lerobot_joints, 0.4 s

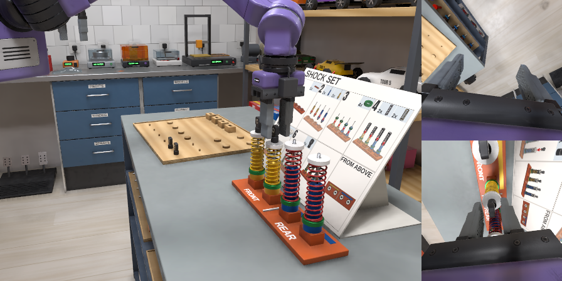R joints 123 31 -69 87 73 -68 44, 238 -706 996, 0 1 -100, 79 -61 0, 32. L joints 155 13 23 102 -4 -72 49, 490 166 1153, 0 0 -100, 0 100 0, 94. Torso joints 837. Base. Camera -474 -966 1220, 82 48 -31, 50 -86 0
{"right_j1.pos": 122.8, "right_j2.pos": 30.6, "right_j3.pos": -68.8, "right_j4.pos": 87.5, "right_j5.pos": 72.8, "right_j6.pos": -67.6, "right_j7.pos": 44.4, "right_grip.pos": 34, "left_j1.pos": 155.0, "left_j2.pos": 13.3, "left_j3.pos": 23.0, "left_j4.pos": 101.8, "left_j5.pos": -4.1, "left_j6.pos": -72.0, "left_j7.pos": 48.5, "left_grip.pos": 100, "t1.pos": 837.4, "forward.pos": 0.0, "left.pos": 0.0, "turn_left.pos": 0.0}

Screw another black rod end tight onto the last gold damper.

{"right_j1.pos": 127.7, "right_j2.pos": 31.8, "right_j3.pos": -67.3, "right_j4.pos": 88.3, "right_j5.pos": 65.7, "right_j6.pos": -63.1, "right_j7.pos": -13.2, "right_grip.pos": 34, "left_j1.pos": 155.0, "left_j2.pos": 13.3, "left_j3.pos": 23.0, "left_j4.pos": 101.8, "left_j5.pos": -4.1, "left_j6.pos": -72.0, "left_j7.pos": 48.5, "left_grip.pos": 100, "t1.pos": 837.5, "forward.pos": -0.2, "left.pos": 0.0, "turn_left.pos": 0.0}
